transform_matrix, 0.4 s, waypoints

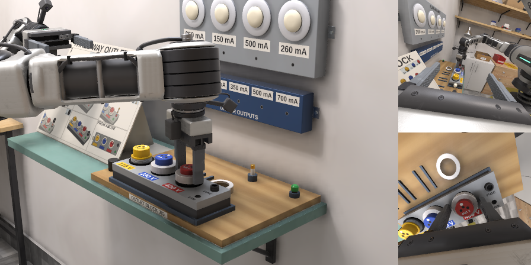R 428 -212 85, 0 0 -100, -20 -98 0, 67. L 386 207 293, 8 -99 -7, -100 -8 1, 110. Camera -225 -1053 506, 60 74 -30, 78 -63 0
right matrix: 0.980 -0.201 0.001 0.428 -0.201 -0.980 0.001 -0.212 0.001 -0.001 -1.000 0.085; gripper: 0.067
left matrix: 0.018 -0.997 0.077 0.386 -0.069 -0.078 -0.995 0.207 0.997 0.012 -0.070 0.293; gripper: 0.110

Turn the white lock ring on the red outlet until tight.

right matrix: 0.766 0.643 0.000 0.428 0.643 -0.766 0.000 -0.212 0.000 0.000 -1.000 0.085
left matrix: 0.018 -0.997 0.080 0.386 -0.069 -0.081 -0.994 0.207 0.997 0.012 -0.070 0.293
